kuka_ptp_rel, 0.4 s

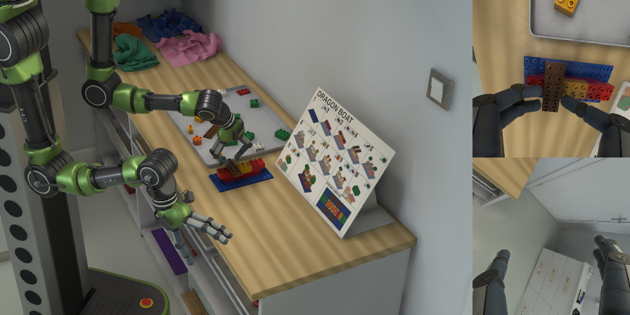R joints 6 -1 116 0 -106 -1, 560 -268 974, 75 -7 -66, 66 -5 75, 126, tips 0 -75 146, 12 74 147, -12 74 147. L joints 5 -14 109 -27 -64 -135, 419 294 834, 1 0 -100, 71 70 0, 25, tips 0 21 129, 12 -21 131, -12 -21 130. Torso joints 697. Base. Camera 1057 -1452 2106, -28 78 -56, 94 33 0

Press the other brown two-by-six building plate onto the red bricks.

L: PTP_REL {A1 6.83, A2 -0.52, A3 2.33, A4 -5.97, A5 -8.53, A6 12.31}
L: GRIP(25.6)
